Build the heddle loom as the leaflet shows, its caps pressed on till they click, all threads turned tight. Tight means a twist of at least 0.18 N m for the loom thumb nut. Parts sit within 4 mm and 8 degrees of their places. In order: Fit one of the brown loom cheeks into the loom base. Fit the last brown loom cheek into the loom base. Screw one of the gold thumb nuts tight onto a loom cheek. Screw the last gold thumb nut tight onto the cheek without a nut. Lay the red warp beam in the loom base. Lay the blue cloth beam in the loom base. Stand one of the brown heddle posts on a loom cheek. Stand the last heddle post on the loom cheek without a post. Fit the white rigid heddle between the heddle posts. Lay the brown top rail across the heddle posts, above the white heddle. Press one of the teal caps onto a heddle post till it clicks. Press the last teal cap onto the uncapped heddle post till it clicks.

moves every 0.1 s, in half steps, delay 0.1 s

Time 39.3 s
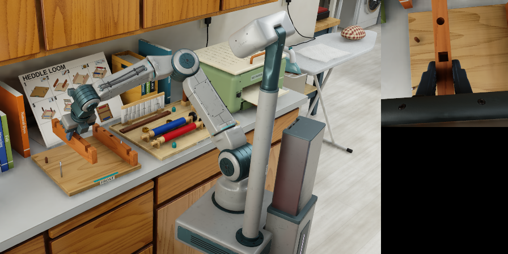C528 R406720628467585541577499564022e501655645

hold
hold
hold
R479500490
R456502480
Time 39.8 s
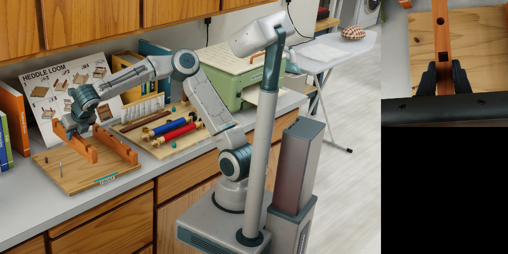C528 R405720628467585541577499564022e500656645

R439506469
R439504469
R448502472
R456504478
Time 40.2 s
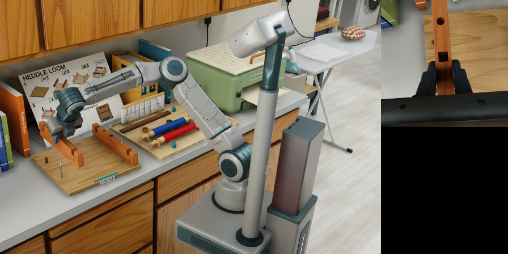C528 R392721622467585541577499564022e489662639

R475512488e473524492
R492520497
R502526500
R502526500
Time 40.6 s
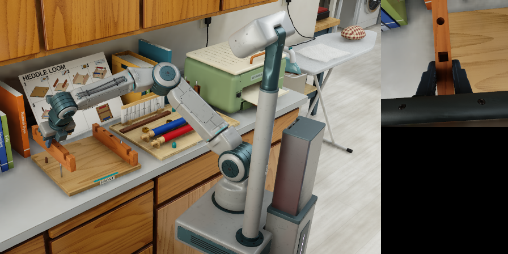C528 R389724621467585541577499564022e485665638

R502526500
R500524500
R500516500
hold
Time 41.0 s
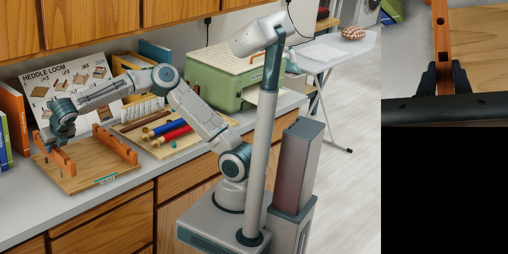C528 R389728621467585541577499564022e484666639

hold
R502502500
R502498502
R500498502
hold
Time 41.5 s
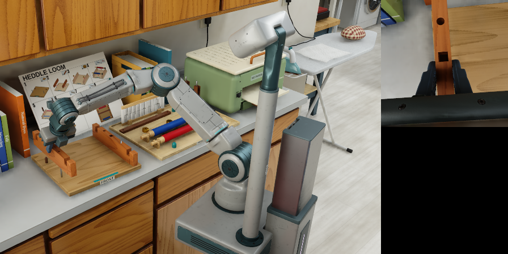C528 R389728621467585541577499564022e485666639

R498498500
R498498498
R500498496
R502500496
